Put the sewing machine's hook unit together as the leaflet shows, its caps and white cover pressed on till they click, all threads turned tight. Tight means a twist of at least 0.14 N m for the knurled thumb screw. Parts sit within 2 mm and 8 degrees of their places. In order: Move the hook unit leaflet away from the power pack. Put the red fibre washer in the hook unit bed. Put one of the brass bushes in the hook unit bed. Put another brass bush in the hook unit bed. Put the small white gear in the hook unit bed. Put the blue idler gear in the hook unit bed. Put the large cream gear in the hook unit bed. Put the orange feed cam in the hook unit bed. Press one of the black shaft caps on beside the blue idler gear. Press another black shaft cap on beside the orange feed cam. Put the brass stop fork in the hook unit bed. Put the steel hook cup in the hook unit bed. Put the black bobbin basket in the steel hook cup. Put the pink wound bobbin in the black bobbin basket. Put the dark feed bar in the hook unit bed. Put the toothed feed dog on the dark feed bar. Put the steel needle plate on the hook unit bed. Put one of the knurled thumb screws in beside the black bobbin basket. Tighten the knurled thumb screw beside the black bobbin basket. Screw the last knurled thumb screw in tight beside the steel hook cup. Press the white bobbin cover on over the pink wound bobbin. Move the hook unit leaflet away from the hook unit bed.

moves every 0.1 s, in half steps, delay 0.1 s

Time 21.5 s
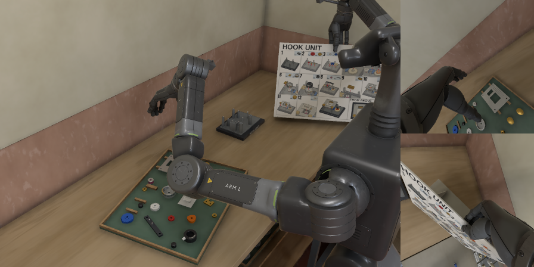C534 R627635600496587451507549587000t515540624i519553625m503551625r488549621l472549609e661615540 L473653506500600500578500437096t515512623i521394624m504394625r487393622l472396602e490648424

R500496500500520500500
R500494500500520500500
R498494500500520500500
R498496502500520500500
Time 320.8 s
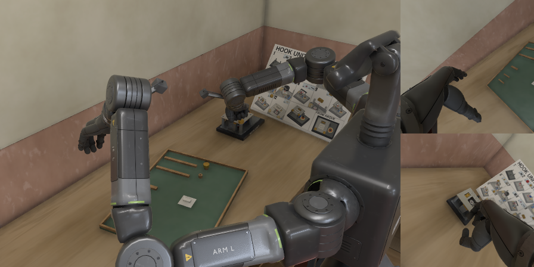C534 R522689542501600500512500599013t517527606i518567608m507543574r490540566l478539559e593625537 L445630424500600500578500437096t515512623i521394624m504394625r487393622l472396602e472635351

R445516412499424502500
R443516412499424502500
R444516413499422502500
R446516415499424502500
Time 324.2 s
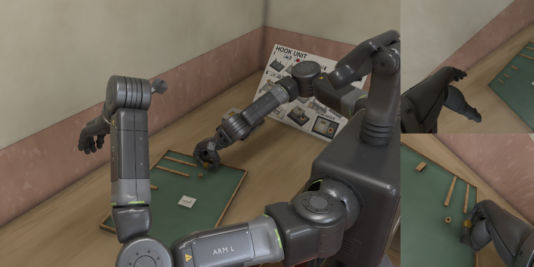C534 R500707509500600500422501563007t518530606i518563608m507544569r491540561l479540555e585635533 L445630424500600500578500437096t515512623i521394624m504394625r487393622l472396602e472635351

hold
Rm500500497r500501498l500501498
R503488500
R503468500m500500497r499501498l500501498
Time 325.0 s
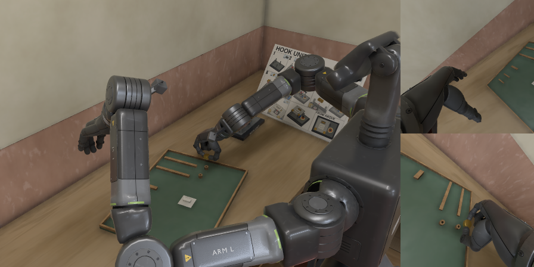C534 R501694511500600500422500562007t518531606i518563608m507544563r490542556l478542551e588628535 L445630424500600500578500437096t515512623i521394624m504394625r487393622l472396602e472635351

R531474541500470500500
R538486554498464499500
R545490565500460500500
R548490570500460500500
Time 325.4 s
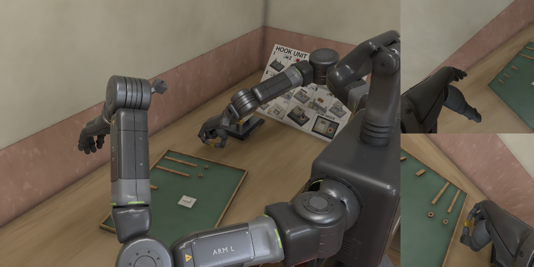C534 R508691520500600500410500543008t518531606i518563608m507545563r490543556l478542551e602626539 L445630424500600500578500437096t515512623i521394624m504394625r487393622l472396602e472635351

R548490570499460502500
R548490570499458502500e578496509
R548492570500458500500
R548490570500458500500
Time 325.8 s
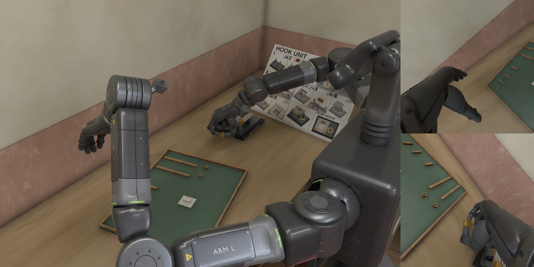C534 R517689534500600500401500517008t518531606i518563608m507545563r490543556l478542551e618626542 L445630424500600500578500437096t515512623i521394624m504394625r487393622l472396602e472635351

R548492568500460500500
R548490568500460500500
R548490568502458501500
R548490568500458500500
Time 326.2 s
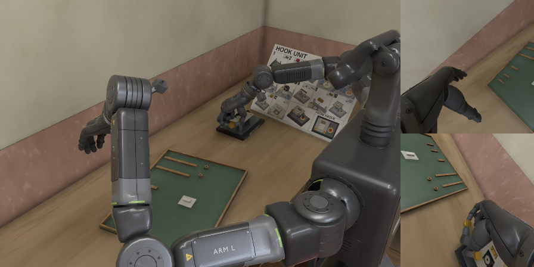C534 R526688548500600500400500490008t518531606i518563608m507545563r490543556l478542551e626630542 L445630424500600500578500437096t515512623i521394624m504394625r487393622l472396602e472635351

R547492569500458500500
R547490569501458498500
R548492568501458498500
R548490568500458500500e475506503
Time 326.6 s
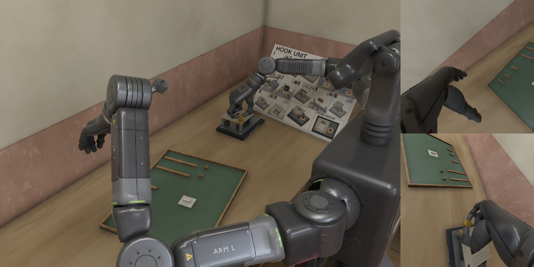C534 R535687561500600500407500463008t518531606i518563608m507545563r490543556l478542551e627634542 L445630424500600500578500437096t515512623i521394624m504394625r487393622l472396602e472635351

R545492565500458500500e466502501
R542492560502458501500e455502502
R535498549502464501500
R528508538501474498500
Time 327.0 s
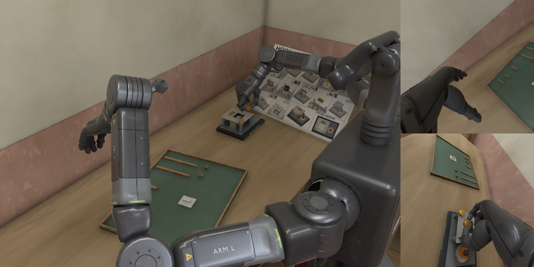C534 R543686573499600500420499440008t518531606i518563608m507545563r490543556l478542551e620634542 L445630424500600500578500437096t515512623i521394624m504394625r487393622l472396602e472635352

R521520528501484498500
R512530517
R506528508
R503516500
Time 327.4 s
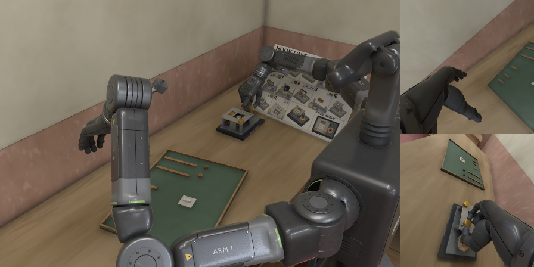C534 R546691578500600500425499434008t518531606i518563608m507545563r490543556l478542551e615637542 L445630424500600500578500437096t515512623i521394624m504394625r487393622l472396602e472635351

R501502498
hold
hold
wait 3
R500496497
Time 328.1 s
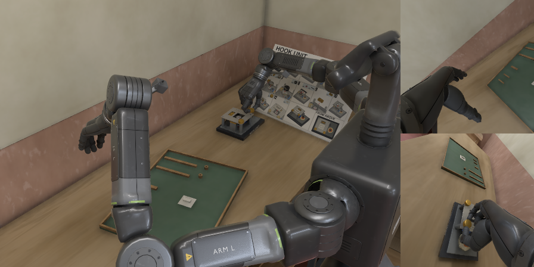C534 R546692578500600500425500434008t518531606i518563608m507545563r490543556l478542551e615638542 L445630424500600500578500437096t515512623i521394624m504394625r487393622l472396602e472635351

hold
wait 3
R500500497
R498504496
hold
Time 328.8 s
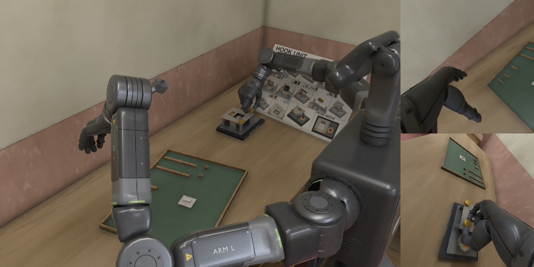C534 R546692577500600500425500434008t518531606i518563608m507545563r490543556l478542551e615638542 L445630424500600500578500437096t515512623i521394624m504394625r487393622l472396602e472635351

hold
R501500498
R501502498
R501504498
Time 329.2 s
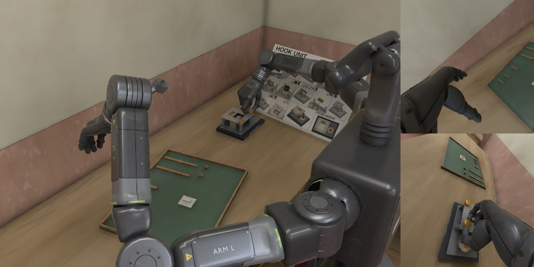C534 R545693577500600500425500434008t518531606i518563608m507545563r490543556l478542551e615638542 L445630424500600500578500437096t515512623i521394624m504394625r487393622l472396602e472635351

R501504498
R501506498
R501506498
hold
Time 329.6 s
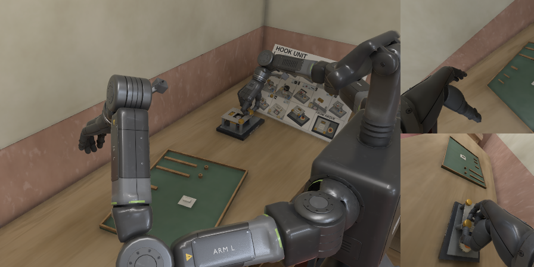C534 R545694577500600500425500434008t518531606i518563608m507545563r490543556l478542551e614639542 L445630424500600500578500437096t515512623i521394624m504394625r487393622l472396602e472635351

hold
hold
R501498498500540500500t501507497i501492497
R503498500500582500500e600484501
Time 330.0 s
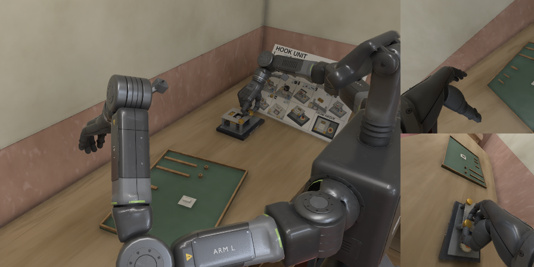C534 R545695577500600500425500434008t518531606i518563608m507545563r490543556l478542551e614639542 L445630424500600500578500437096t515512623i521394624m504394625r487393622l472396602e472635351

R504498498500606500500
R504498498500606500500e592468492
R503498497499594502500
R503498497500584503500
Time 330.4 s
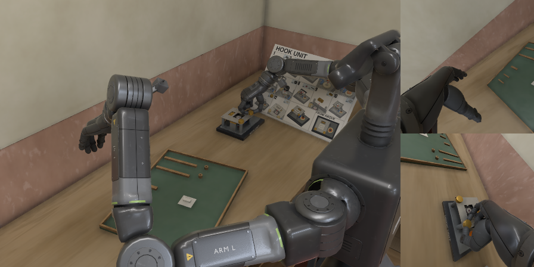C534 R546695577501600500400501497008t518531606i518563608m507545563r490543556l478542551e636634541 L445630424500600500578500437096t515512623i521394624m504394625r487393622l472396602e472635351

R503498497502578501500
R501498496500576500500e517474495
R502498494500574500500
R502498494500578500500e492498501
